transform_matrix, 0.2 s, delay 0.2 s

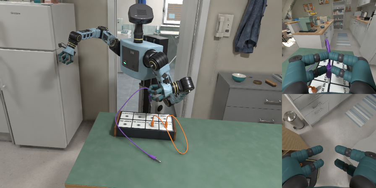R 450 -372 1069, 54 8 -84, 14 -99 0, 24, tips 19 -20 109, 19 20 109, -19 20 109, -19 -20 109. L 278 382 1074, 84 -48 -24, -51 -86 -7, 0, tips 19 5 107, 19 -5 107, -19 -11 107, -19 11 108. Base. Camera 943 1149 1534, -58 -71 -41, -79 62 5
right matrix: 0.830 0.137 0.540 0.450 0.113 -0.991 0.076 -0.372 0.545 -0.002 -0.838 1.069; gripper: 0.024; thumb: 0.019 -0.020 0.109; index: 0.019 0.020 0.109; middle: -0.019 0.020 0.109; ring: -0.019 -0.020 0.109
left matrix: 0.175 -0.506 0.845 0.278 -0.183 -0.860 -0.477 0.382 0.967 -0.071 -0.244 1.074; gripper: 0.000; thumb: 0.019 0.005 0.107; index: 0.019 -0.005 0.107; middle: -0.019 -0.011 0.107; ring: -0.019 0.011 0.108
base: 0.000 0.000 0.000

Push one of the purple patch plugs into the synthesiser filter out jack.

right matrix: 0.830 0.137 0.541 0.449 0.113 -0.991 0.076 -0.373 0.546 -0.002 -0.838 1.069; thumb: 0.019 -0.020 0.110; ring: -0.019 -0.020 0.110
left matrix: 0.091 -0.504 0.859 0.246 -0.050 -0.864 -0.502 0.377 0.995 0.002 -0.104 1.020; thumb: 0.019 -0.005 0.099; index: 0.019 0.010 0.092; middle: -0.019 0.005 0.094; ring: -0.019 -0.006 0.093
